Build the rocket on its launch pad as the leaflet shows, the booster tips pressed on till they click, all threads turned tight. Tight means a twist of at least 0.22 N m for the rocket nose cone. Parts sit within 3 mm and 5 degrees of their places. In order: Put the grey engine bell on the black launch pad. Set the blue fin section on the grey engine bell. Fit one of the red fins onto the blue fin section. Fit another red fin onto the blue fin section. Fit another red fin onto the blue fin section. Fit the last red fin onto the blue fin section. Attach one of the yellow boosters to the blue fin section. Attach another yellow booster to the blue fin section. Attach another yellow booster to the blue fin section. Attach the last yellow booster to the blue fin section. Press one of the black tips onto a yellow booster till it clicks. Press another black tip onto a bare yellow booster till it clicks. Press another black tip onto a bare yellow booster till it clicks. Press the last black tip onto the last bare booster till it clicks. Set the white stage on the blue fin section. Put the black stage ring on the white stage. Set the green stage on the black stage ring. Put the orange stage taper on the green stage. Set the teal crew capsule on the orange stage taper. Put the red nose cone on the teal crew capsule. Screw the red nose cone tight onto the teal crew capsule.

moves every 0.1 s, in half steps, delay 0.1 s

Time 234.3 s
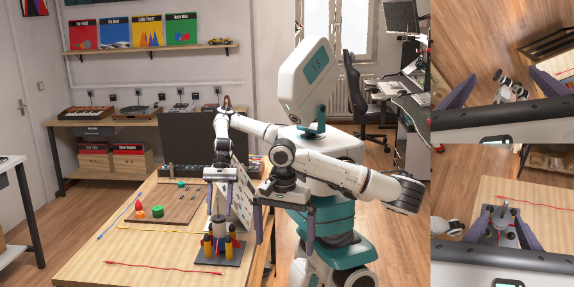C518 R492681599488582443402501521061e504618711 L538655494500600501412500548128e607614479

R452458573504524499500e541496546
R435470577506530497500e538496539
R426478580506534497500
R425482578506536497500
R425490578506536497500
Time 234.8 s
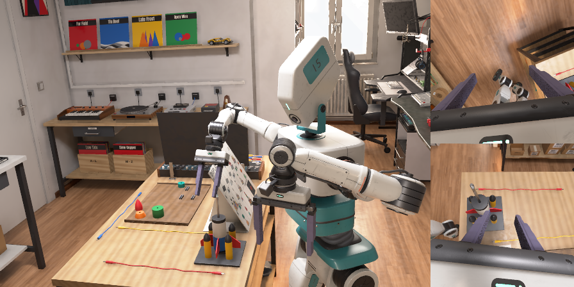C518 R478671618477584450410501543061e515619724 L538655494500600501412500548128e607613479

R428496578506536497500
R429506577506538497500
R431514576506538497500
R435524574506536497500e508502506
R437534573506536497500
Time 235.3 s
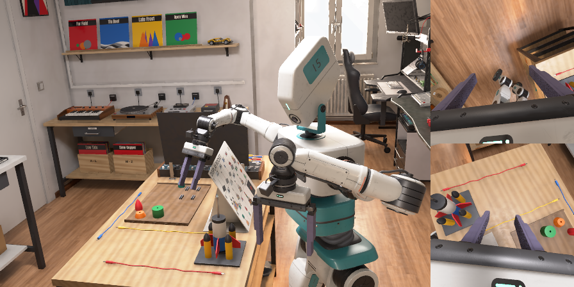C518 R459671639465586464430501571061e519622729 L538655494500600501412500548128e607614479

R437540570503536497500
R438550569503536497500
R440558570504536496500
R443562568504536496500
R444562566503534497500
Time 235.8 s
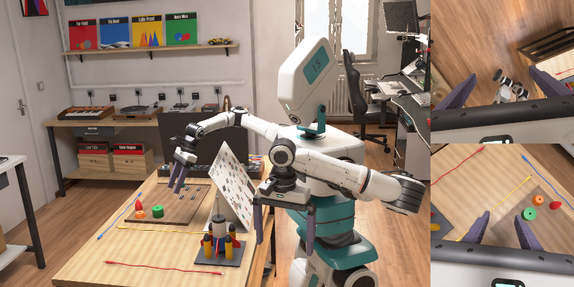C518 R442683659459589480458500591061e519624729 L538655494500600500412500548128e607614479

R444562566503534497500
R447566561502532496500e478504482
R455568549500526497500
R467560529500516500500
R481548512501508501500
